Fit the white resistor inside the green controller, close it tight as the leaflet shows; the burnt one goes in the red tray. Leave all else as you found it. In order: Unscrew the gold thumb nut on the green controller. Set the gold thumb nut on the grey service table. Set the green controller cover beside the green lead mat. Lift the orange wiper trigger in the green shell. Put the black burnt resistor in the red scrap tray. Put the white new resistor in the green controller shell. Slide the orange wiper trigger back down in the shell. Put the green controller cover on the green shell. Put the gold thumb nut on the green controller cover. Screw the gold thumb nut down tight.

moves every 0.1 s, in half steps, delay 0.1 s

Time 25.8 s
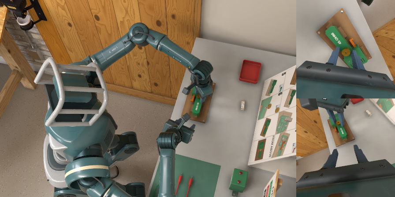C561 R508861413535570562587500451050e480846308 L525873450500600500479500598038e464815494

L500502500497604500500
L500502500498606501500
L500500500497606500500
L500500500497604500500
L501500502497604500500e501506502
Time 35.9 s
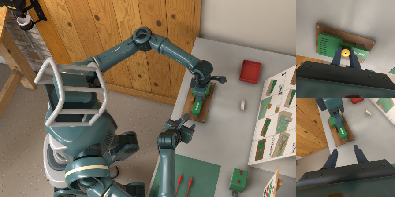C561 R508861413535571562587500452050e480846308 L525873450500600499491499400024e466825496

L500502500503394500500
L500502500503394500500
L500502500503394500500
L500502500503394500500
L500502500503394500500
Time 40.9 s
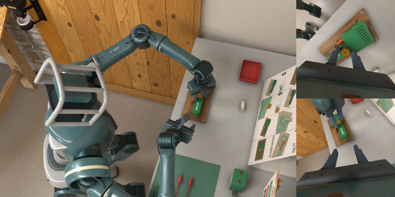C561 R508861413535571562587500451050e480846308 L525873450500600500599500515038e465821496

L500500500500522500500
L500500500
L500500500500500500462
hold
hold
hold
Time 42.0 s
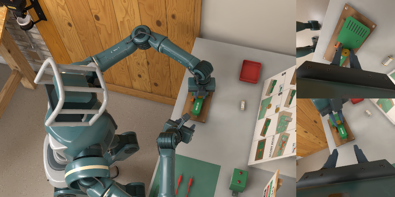C561 R508861413535570562587500452050e480846308 L525873450500600500600500497024e466822496

L501500502500452500500
L500500500502412499500
L500500500503394500500e496482495
L500500500503392500500
L500500500503392500500
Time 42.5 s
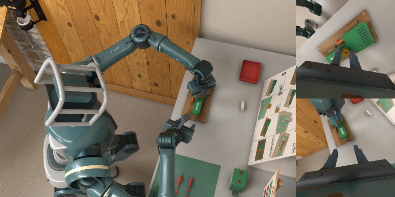C561 R508861413535571562587500451050e480846308 L525873450500600499581501558024e465819495

L500500500503390500500
L500500500503390500500
L500500500504390502500
L500500500504390502500
L500500500503390500500
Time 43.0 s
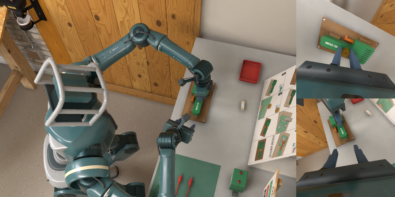C561 R508861413535571562587500451050e480846308 L525873450500600499491501600024e464816494

L499500498503390500500e495480494
L499500498503390500500
L500500500504390502500
L500500500501390502500
L500500500503390500500
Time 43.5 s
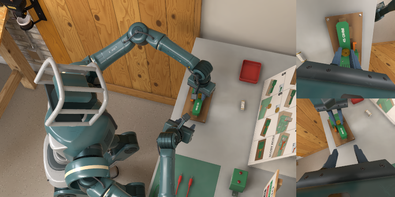C561 R508861413535571562587500452050e480846308 L525873450500600500410500543024e463811493

L500500500503390500500
L502500499503390500500e496480485
L502500499503398500500
L502498499500438500500
L502496499500478500500
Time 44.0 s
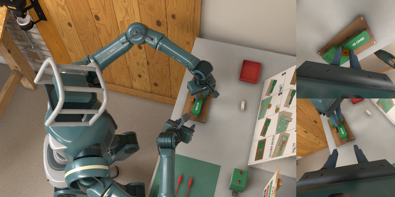C561 R508861413535571562587500451050e480846308 L525873450500600500414500450024e462807490

L500494500
L500494500
hold
hold
hold
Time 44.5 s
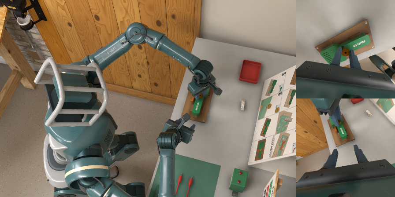C561 R508861413535571562587500451050e480846308 L525872450500600500416500446024e462807489

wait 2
L500492500
L500486500
L502478506500502500500
L502476519500504500500
L502484549499512498500
R501500502 L503496580498522501500
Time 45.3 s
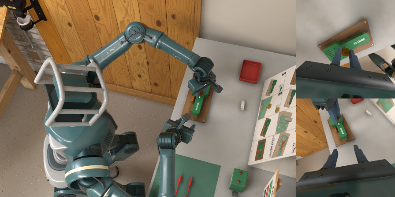C561 R508861412535570562587500451050e480846308 L525867453500600500414500449024e460806492

R506500515498498501500 L505500599498526501500
R516498531498494501500 L507502605500528500500
R525498556500486500500 L507502605500528500500
R536500578500482500500 L507502605500528500500
R542506589500480500500 L507502608500528500500
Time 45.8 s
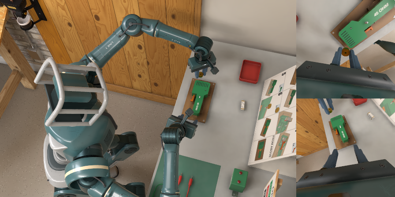C561 R513861422530571564591500458050e486846319 L527867480500600499404500472024e456811505

R540508583500482500500 L506506601500526500500
R530508563500486500500 L504532572500520500500
R520506540502492499500 L501558542502512499500e499522516
R509504518502496499500 L501566517502506499500
L501558504
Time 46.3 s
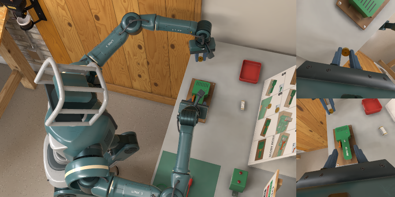C561 R521863439521571567595500470050e491847333 L529876500500600500401500490024e455817510

L500542500
L500528500
L499512498
hold
hold
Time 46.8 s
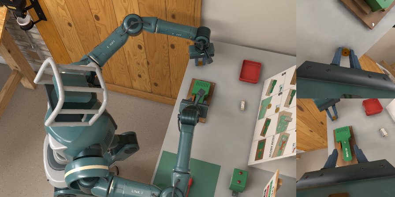C561 R521863439521571567595500470050e491847333 L529884500501600500400501490024e455819511

R502512506500500500497 L499506498498500501516
R503524510 L500504500
R502538519 L500494500
R504548525 L500478500
R504546522500502500500 L502452499
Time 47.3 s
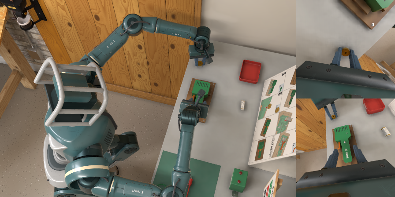C561 R522869442521571567595500470047e491851335 L529883500500600499400500490028e455819511

R503536518 L499438498
R502526513 L499446498
R503522510500500500460 L500464500
R502514506500500500460 L500484500
R501504502500500500460
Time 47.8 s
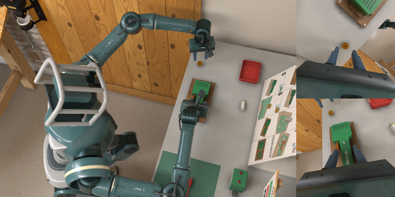C561 R523878446522571567595500470039e491854338 L529871500500600499400500490040e454815510

R500498500500500500466
hold
hold
hold
R500484500
R500468500
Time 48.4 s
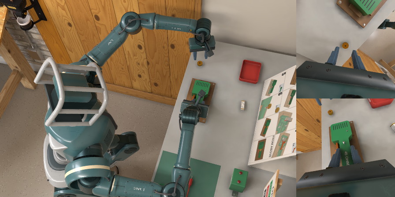C561 R523878446522571567595500470031e491854338 L529870500500600499400500490040e454815510

R498456497
R496452488
R489464458
R477484427
R473498405
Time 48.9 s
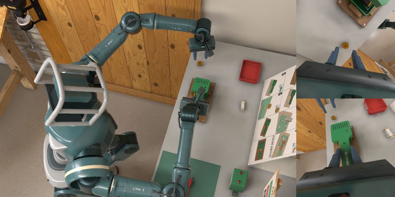C561 R521867440522571567595499469031e490850331 L529870500500600499400500490040e454815510

R470502397
R469504396
R467504394e447498400
R466506395e438494402
R469510400
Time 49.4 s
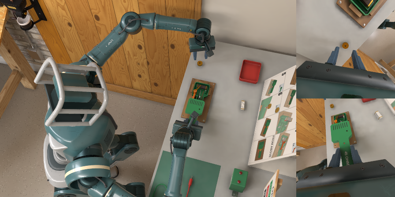C561 R512867412522571567595500469031e477850303 L529870500500600499400500490040e454815510

R478534424
R487556452
R493562478
R498552491
R499540498
